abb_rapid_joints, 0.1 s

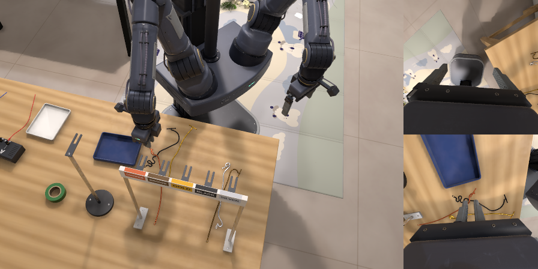R joints 27 -9 -24 116 -19 56 107, 217 -484 859, 0 0 -100, -51 86 0, 14. L joints -39 34 -3 84 -15 74 41, 445 -25 932, 0 0 -100, 0 -100 0, 110. Torso joints 381. Camera 766 -743 1871, -39 35 -85, 64 77 3
T_ROB_R: MoveAbsJ [27.2,-8.9,-23.9,116.4,-19.1,56.4,106.7], vmax, fine, tool0;
T_ROB_R: g_MoveTo 14.0;
T_ROB_L: MoveAbsJ [-38.8,33.9,-3.1,83.7,-14.8,74.3,41.4], vmax, fine, tool0;
T_ROB_L: g_MoveTo 110.0;
Set_torso [381.2];

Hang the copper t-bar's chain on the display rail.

T_ROB_R: MoveAbsJ [30.0,-9.5,-23.9,119.1,-19.1,53.8,122.0], vmax, fine, tool0;
